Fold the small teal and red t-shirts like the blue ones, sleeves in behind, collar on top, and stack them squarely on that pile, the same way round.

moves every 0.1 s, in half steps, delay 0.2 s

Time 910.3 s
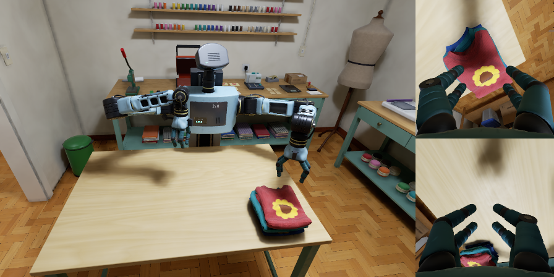C532 R477640466498599486531514594027t518478631i519522631m481521631r481478631e405606480 L593647426501599488588493454070t518543631i519457631m481457631r481543631e622609501

L551498543500486500500 B500501474
L554500542500488500500 B500500474
L554500542500488500500 B500501474
L553498544500488500500 B500500474
L552498541503486499500 B500501475
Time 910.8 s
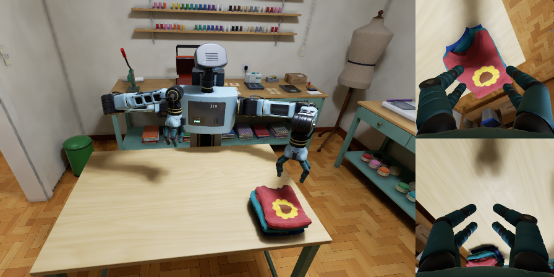C532 R469640470497599487540514591027t518478631i519522631m481521631r481478631e399606490 L593648426501599487589493454070t518543631i519457631m481457631r481543631e624611500

L552498541503486499500 B500500475
L550498541501488498500 B500501476
L551498539500488500500 B500500476
L548498540500488500500 B500500477
L547498538500488500500 B500500478
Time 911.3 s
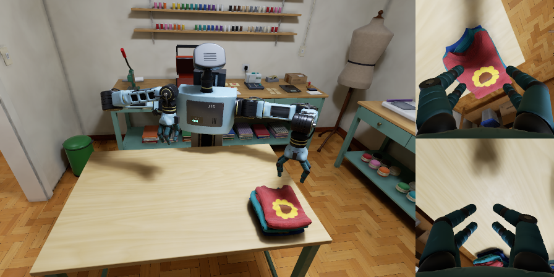C532 R462640474496599487548514587027t518478631i519522631m481521631r481478631e394606500 L593647426502599488589493454070t518543631i519457631m481457631r481543631e625614499

L543498537500490500500 B500501479
L544500535500490500500 B500501479
L542500534502490501500 B500500480
L538500531503490499500 B500500482
L535498530501490498500 B500500483
